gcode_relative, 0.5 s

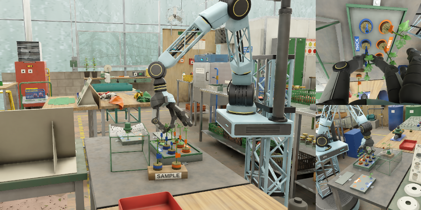R 494 261 130, -15 16 -98, -95 -29 10, 0, tips 0 -14 176, 30 110 168, 0 9 179, -30 110 168. Base. Camera 549 1517 451, -1 -99 -16, -100 1 -1

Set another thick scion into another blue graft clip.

G91 G1 X0.0 Y0.4 Z-6.4 A0.0 B0.0 C0.0 S0.0
